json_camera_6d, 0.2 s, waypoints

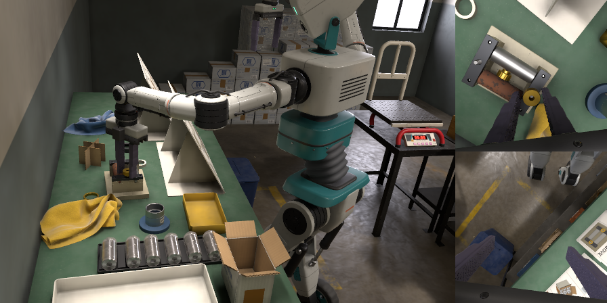R 152 -433 1807, -9 90 43, -69 26 -68, 128. L -317 62 1386, -9 90 43, 85 30 -44, 39. Base. Camera 769, 9 -90 -43
{"right": {"position": [0.152, -0.433, 1.807], "rotation": [0.723, 0.355, -0.593, -0.685, 0.256, -0.682], "gripper": 0.128}, "left": {"position": [-0.317, 0.062, 1.386], "rotation": [0.521, -0.323, 0.790, 0.848, 0.295, -0.439], "gripper": 0.039}, "base": [0.000, 0.000, 0.000]}

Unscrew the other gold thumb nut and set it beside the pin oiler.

{"right": {"position": [0.152, -0.433, 1.807], "rotation": [0.723, 0.355, -0.593, -0.685, 0.256, -0.682], "gripper": 0.128}, "left": {"position": [-0.317, 0.062, 1.386], "rotation": [0.859, -0.146, 0.491, 0.504, 0.414, -0.758], "gripper": 0.039}, "base": [0.000, 0.000, 0.000]}
